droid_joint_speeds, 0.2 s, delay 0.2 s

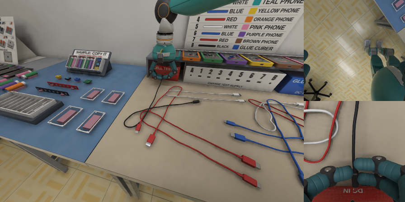R joints 73 61 -76 83 85 -74 -9, 515 -311 38, 2 -3 -100, 69 73 -1, 2, tips 0 -10 129, 12 8 129, -12 11 131. L joints -2 145 30 86 -36 101 -69, 346 331 490, 0 0 -100, 0 -100 0, 126, tips 0 75 145, 12 -74 147, -12 -74 147. Torso joints 485. Base. Head -32 39. Camera 181 -45 253, 66 -41 -63, -53 -85 0

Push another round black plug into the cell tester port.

[0.00, 0.00, 0.00, -0.03, 0.01, 0.00, -0.03, 1.00, 0.000, 0.000, 0.000, 0.000, 0.000, 0.000, 0.000, 0.000, 0.000, 0.00, 0.00, 0.00, 0.00, 0.00, 0.00, 0.00, 0.00, 0.000, 0.000, 0.000, 0.000, 0.000, 0.000, 0.000, 0.000, 0.000, 0.000, 0.000, 0.000, 0.00, 0.00, 0.00]
